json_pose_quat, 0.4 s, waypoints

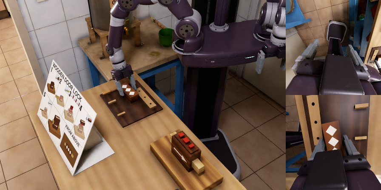R 20 -467 43, 38 19 -91, 45 -89 0, 64. L 265 103 275, 0 0 -100, 0 -100 0, 94. Base. Camera 1125 -513 1012, -73 8 -67, 15 99 -5
{"right": {"position": [0.020, -0.467, 0.043], "rotation": [0.048, -0.950, -0.228, -0.209], "gripper": 0.064}, "left": {"position": [0.265, 0.103, 0.275], "rotation": [0.001, -1.000, 0.000, 0.000], "gripper": 0.094}, "base": [0.000, 0.000, 0.000]}

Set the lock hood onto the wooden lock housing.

{"right": {"rotation": [0.048, -0.950, -0.228, -0.208], "gripper": 0.028}}
